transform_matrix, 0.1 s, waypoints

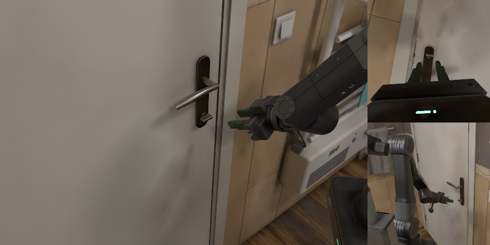R 423 -165 982, 68 -51 -53, 49 85 -19, 34. Camera 456 583 1593, 11 -76 -64, -99 -13 -1
matrix: -0.547 0.493 0.677 0.423 0.132 0.849 -0.512 -0.165 -0.827 -0.191 -0.529 0.982; gripper: 0.034

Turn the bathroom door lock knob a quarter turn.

matrix: -0.657 0.379 0.652 0.434 -0.185 0.757 -0.627 -0.168 -0.731 -0.533 -0.427 0.962
